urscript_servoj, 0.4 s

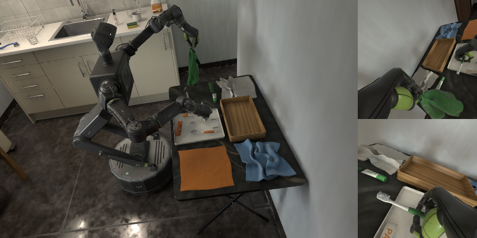R joints 70 57 -75 101 62 -51 56, 555 -208 28, 0 34 -94, 100 0 0, 2, tips 18 33 106, 18 56 109, 7 45 63, -10 43 56, -22 42 51. L joints 114 30 -77 83 92 -84 27, 525 80 334, 0 0 -100, -87 49 1, 0, tips 11 -47 122, 20 -55 127, 3 -46 124, -12 -47 122, -28 -49 109. Torso joints 258. Base. Camera 547 -1335 1029, -10 74 -66, 99 0 -15
servoj([1.2243, 0.9874, -1.3169, 1.7683, 1.0899, -0.8949, 0.9772]) # right
rq_move(250) # right
set_thumb([0.018, 0.033, 0.106]) # right
set_index([0.018, 0.056, 0.109]) # right
set_middle([0.007, 0.045, 0.063]) # right
set_ring([-0.010, 0.043, 0.056]) # right
set_little([-0.022, 0.042, 0.051]) # right
servoj([1.9964, 0.5242, -1.3391, 1.4547, 1.6056, -1.4722, 0.4799]) # left
rq_move(255) # left
set_thumb([0.011, -0.047, 0.122]) # left
set_index([0.020, -0.055, 0.127]) # left
set_middle([0.003, -0.046, 0.124]) # left
set_ring([-0.012, -0.047, 0.122]) # left
set_little([-0.028, -0.049, 0.109]) # left
set_torso([0.258])
set_base([0.000, 0.000, 0.0000])

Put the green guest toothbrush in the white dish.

servoj([1.1941, 1.0478, -1.3124, 1.7275, 1.1581, -0.8325, 0.8663]) # right
rq_move(255) # right
set_thumb([0.020, 0.048, 0.098]) # right
set_index([0.022, 0.039, 0.098]) # right
set_little([-0.021, 0.042, 0.051]) # right
servoj([1.9953, 0.5251, -1.3399, 1.4572, 1.6043, -1.4710, 0.4807]) # left
set_thumb([0.017, -0.061, 0.115]) # left
set_index([0.019, -0.036, 0.119]) # left
set_middle([0.005, -0.041, 0.122]) # left
set_ring([-0.012, -0.048, 0.122]) # left
set_little([-0.027, -0.049, 0.109]) # left
set_torso([0.260])
